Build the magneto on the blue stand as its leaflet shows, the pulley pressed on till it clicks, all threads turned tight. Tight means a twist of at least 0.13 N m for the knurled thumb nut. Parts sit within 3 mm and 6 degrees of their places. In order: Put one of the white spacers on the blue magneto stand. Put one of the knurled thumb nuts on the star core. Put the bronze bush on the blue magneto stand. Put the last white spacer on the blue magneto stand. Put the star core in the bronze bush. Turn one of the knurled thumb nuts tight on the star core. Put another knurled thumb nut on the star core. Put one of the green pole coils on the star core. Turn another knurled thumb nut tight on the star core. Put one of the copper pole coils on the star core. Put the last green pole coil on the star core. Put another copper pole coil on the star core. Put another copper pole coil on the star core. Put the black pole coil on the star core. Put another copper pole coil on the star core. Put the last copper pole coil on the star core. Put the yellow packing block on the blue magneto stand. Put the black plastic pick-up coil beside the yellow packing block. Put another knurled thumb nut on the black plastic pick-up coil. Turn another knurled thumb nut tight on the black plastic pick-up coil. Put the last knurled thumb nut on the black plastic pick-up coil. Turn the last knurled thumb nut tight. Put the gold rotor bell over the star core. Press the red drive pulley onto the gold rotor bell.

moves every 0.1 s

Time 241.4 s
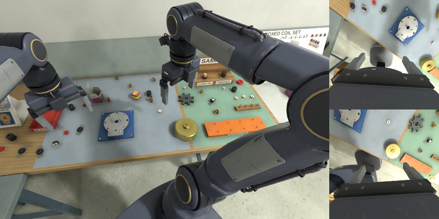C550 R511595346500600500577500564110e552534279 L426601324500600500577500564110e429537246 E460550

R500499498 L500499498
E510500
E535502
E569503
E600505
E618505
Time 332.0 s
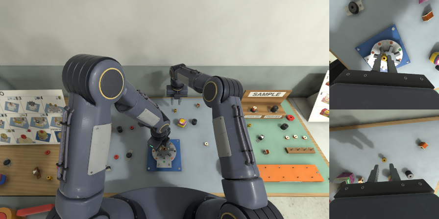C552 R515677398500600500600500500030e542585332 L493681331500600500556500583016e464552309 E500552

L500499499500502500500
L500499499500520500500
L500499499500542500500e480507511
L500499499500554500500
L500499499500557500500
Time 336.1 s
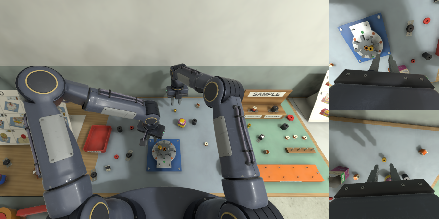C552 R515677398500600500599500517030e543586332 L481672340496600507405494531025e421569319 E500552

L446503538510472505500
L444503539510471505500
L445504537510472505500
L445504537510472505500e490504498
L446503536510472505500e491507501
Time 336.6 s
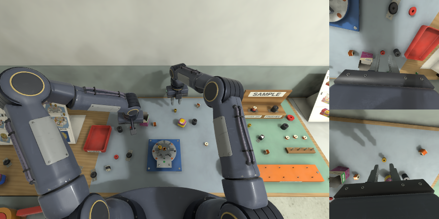C552 R515677398500600500599500517030e543586332 L452674360481596518403485479025e415567315 E500552

L444503537510471505500e493509503
L445504537510472505500e496512506
L446504536510472505500e498514508
L446503535511472505500e499517510
L444503536511471505500e500521512
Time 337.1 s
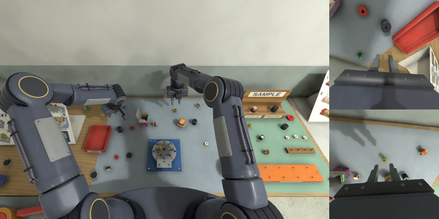C552 R515677398500600500599500517030e543586332 L423676380463591520429486431025e412573317 E500552

L445503536510471505500e501526515
L447503534510472505500e503529517
L448502533510473505500e504533518
L453502531509475505500
L466502522507482504500
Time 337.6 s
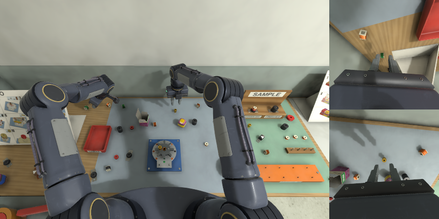C552 R515677398500600500599500517030e543586332 L395678398447584512472496404025e413588325 E500552

L479501514505489503500
L490499507503494501500
L495499504501497501500
L498499502501498501500
hold
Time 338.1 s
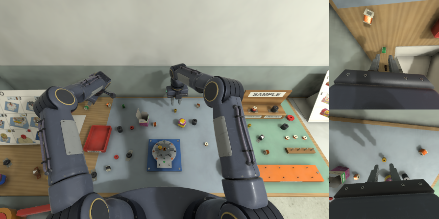C552 R515677398500600500599500517030e543586332 L389679402444582509484500401025e415594327 E500552

hold
L501499499
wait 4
L502499499
hold
hold
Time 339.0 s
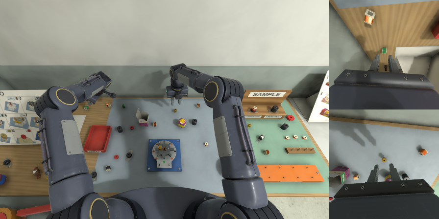C552 R515677398500600500599500517030e543586332 L389679402443582509484500401025e415594327 E500552

hold
R501513498
R501526498
R501531498
R501524499
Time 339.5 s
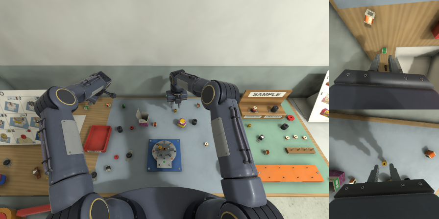C552 R515686398500600500599500517030e542591333 L389679402443582509484500401025e415594327 E500552

R501519499
R501516499 L501498498
R501509499
hold
hold
R500499499500499500478
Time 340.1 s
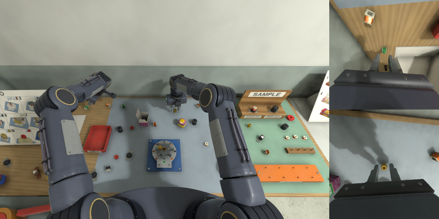C552 R515693398500600500599500517030e542595334 L389679402443582509484500401025e415594327 E500552

hold
hold
hold
hold
hold
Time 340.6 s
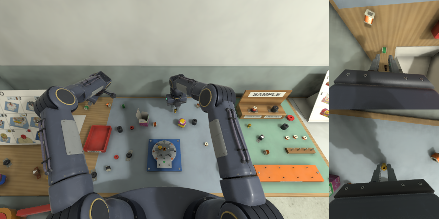C552 R515693398500600500598500518017e541596334 L389679402443582509484500401025e415594327 E500552

hold
hold
R501485499
R501470498
R501457496
R501455491500503500500e508471492
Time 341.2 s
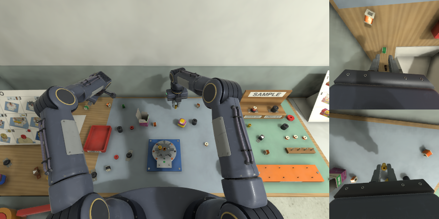C552 R515680397500600500598500517016e543588332 L389679402443582509484500401025e415594327 E500552

R500467481500519500500
R500482470500536500500
R501494462500544500500
R501497458500546500500
R501499456500547501500
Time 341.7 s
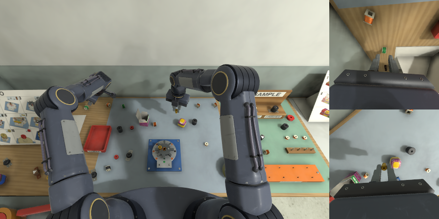C552 R515673383500600500592500460016e543569324 L389679402443582509484500401025e415594327 E500552

R501499456500547501500
R501499457499547500500
R500499458499545500500
R501499457500545500500
R501498457500546500500
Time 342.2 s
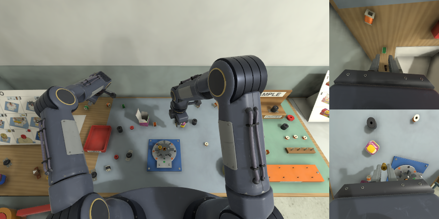C552 R515673358500600500523500403016e536555312 L389679402443582509484500401025e415594328 E500552

R501499462500541500500
R501499469500534500500
R501499481500521500500
hold
R501500498499501500500
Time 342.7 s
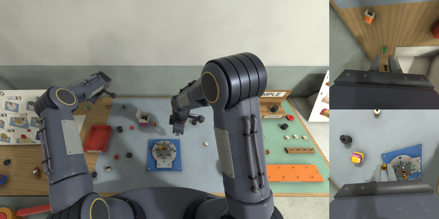C552 R515673348500600500482500402016e530550305 L389679403443582509484500401025e415594328 E500552

hold
hold
hold
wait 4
L493510500
L485520501
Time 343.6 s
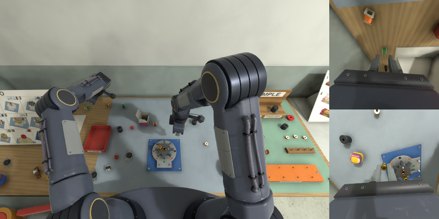C552 R515673348500600500483500402016e530550305 L387682403443582509484500401025e415595328 E500552

L481525501
L483521501
L488517500
L491513500500500500500
L491511500
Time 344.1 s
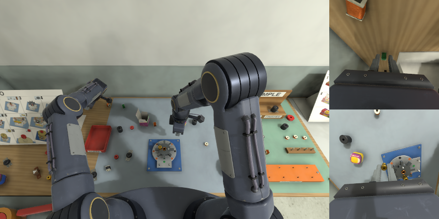C552 R515673348500600500483500402016e530550305 L379692404444582509485500401025e414605329 E500552

L492510500
L496506500
hold
hold
L501498499500500500484
hold
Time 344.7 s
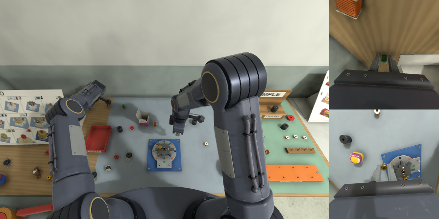C552 R515673348500600500483500402016e530550305 L378694404444582509485500401025e414609329 E500552

hold
hold
hold
hold
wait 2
L509487497
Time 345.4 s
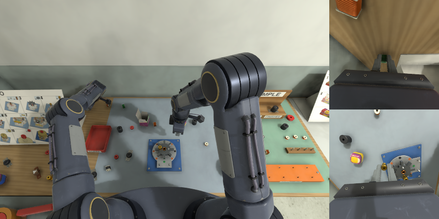C552 R515673348500600500483500402016e530550305 L378694404444582508485500401016e414609329 E500552

L517475496
L523464496
L527465494e503472497
L538469490e506470496
L549477486e513472498
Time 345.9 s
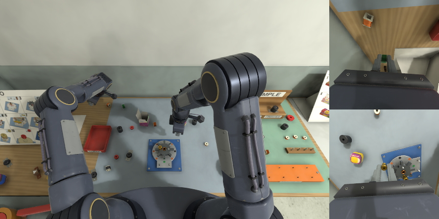C552 R516673348500600500483500402016e530550305 L390680402444582509484500401016e415594328 E500552

L557487482e518476500
L559495480e519484502
L554504481
L544512484
L527526490
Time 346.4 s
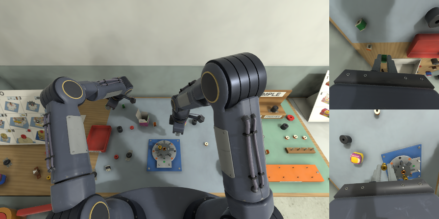C552 R515673348500600500483500402016e530550305 L419680392443582509485500401016e424586329 E500552

L510536495
L501534499
L500524500
L501515499
L501509499
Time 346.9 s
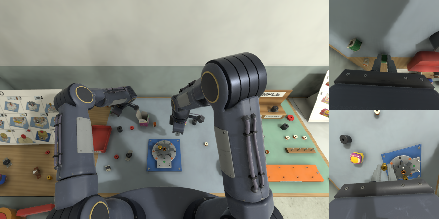C552 R515673348500600500483500402016e530550305 L420694392444582508485500401016e427595332 E500552

R500499499
L500500499
hold
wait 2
L500499499500500500514
hold
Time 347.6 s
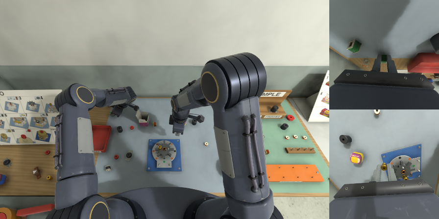C552 R515673348500600500483500402016e530550305 L420694392444582509485500401017e427595332 E500552

hold
hold
L501496499
L505485498e498493498
L507473498e498485496
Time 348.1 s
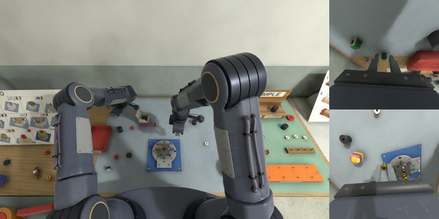C552 R515673348500600500483500402016e530550305 L421691392444582509485500401030e427594332 E500552

L504465499501497499500e497481494
L500464500502492498500e496482493
L498474500506479493500
L498487498509465487500
L498495498511457484500
